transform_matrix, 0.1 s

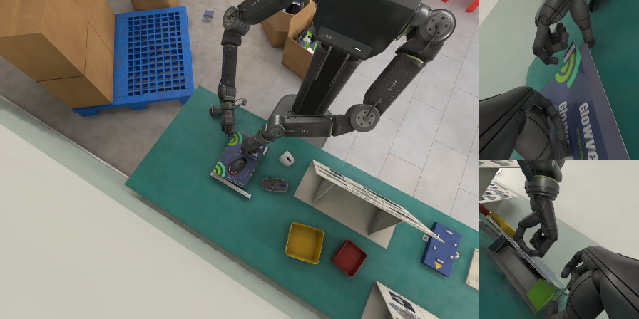R 535 -232 824, 60 39 -70, 58 39 71, 22, tips 14 15 91, 13 64 92, 5 36 62, -9 34 55, -18 33 50. L 566 -127 823, 30 16 -94, -51 86 -1, 0, tips 14 -31 89, 17 -40 89, 6 -37 56, -9 -35 50, -18 -34 45. Base. Camera 868 10 1776, -26 -16 -95, -51 86 -1
right matrix: -0.550 0.580 0.601 0.535 0.835 0.391 0.387 -0.232 -0.010 0.715 -0.699 0.824; gripper: 0.022; thumb: 0.014 0.015 0.091; index: 0.013 0.064 0.092; middle: 0.005 0.036 0.062; ring: -0.009 0.034 0.055; little: -0.018 0.033 0.050
left matrix: -0.807 -0.507 0.302 0.566 -0.480 0.862 0.163 -0.127 -0.343 -0.013 -0.939 0.823; gripper: 0.000; thumb: 0.014 -0.031 0.089; index: 0.017 -0.040 0.089; middle: 0.006 -0.037 0.056; ring: -0.009 -0.035 0.050; little: -0.018 -0.034 0.045
base: 0.000 0.000 0.000

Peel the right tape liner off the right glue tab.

right matrix: -0.705 0.504 0.499 0.534 0.709 0.500 0.497 -0.236 0.001 0.704 -0.710 0.824; gripper: 0.023; thumb: 0.013 0.015 0.090; ring: -0.008 0.034 0.055; little: -0.018 0.033 0.049
left matrix: -0.803 -0.522 0.288 0.566 -0.492 0.853 0.176 -0.128 -0.338 0.000 -0.941 0.814; thumb: 0.015 -0.034 0.089; index: 0.017 -0.041 0.091; little: -0.017 -0.034 0.045
